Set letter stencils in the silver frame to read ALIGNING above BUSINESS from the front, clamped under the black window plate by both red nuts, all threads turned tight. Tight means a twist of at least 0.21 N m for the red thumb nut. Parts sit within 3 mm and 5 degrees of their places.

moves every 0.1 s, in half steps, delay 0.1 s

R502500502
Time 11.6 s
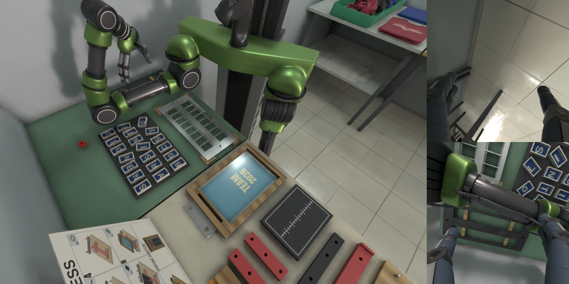C554 R428620427500600500454500411126t500425646i512574647m488574647e394645394 L553777266494588453545545577126t500575645i512426647m488426647e564726364

E509502
E533508
L502498502 E567516
R502498500 E601524
E626530
E637533
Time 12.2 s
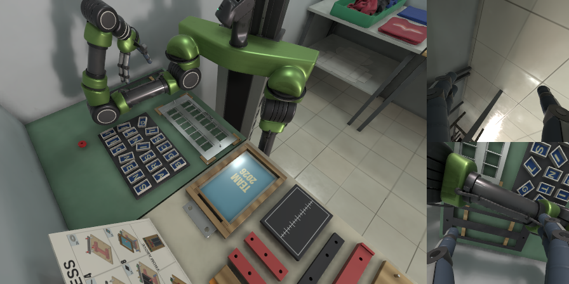C554 R428621427500600500454500411126t500425646i512574647m488574647e394645394 L553777266494588453545545577126t500575645i512426647m488426647e564726364

E631532
E610527
E575518
hold
hold
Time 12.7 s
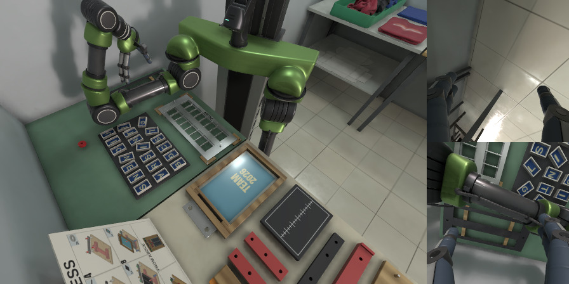C554 R428620427500600500454500411126t500425646i512574647m488574647e395645394 L553777266494588453545545577126t500575645i512426647m488426647e564726364

hold
hold
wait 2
L502498499t500499500i500501500m500501500
L512498501500502500500t500491500i500509500m500509500
L526500502500504500500t500488500i500512500m500512500
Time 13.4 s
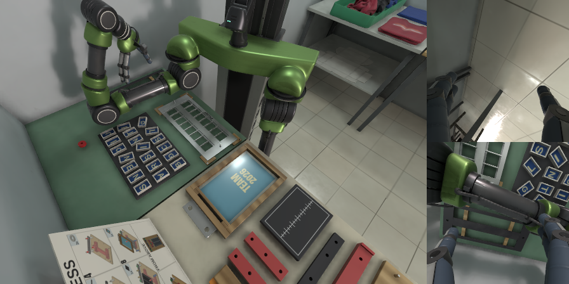C554 R428620427500600500454500411126t500425646i512574647m488574647e395645394 L553777266494588453545545577126t500574646i512427647m488427647e564726364

L552500505499508498500t500489500i500511500m500511500
L580500510500510496500t500489500i500511500m500511500
L614500520501514493500t500489500i500511500m500511500
L640500531502518490500t500489500i500511500m500511500
L660502548504520487500t500489500i500511500m500511500
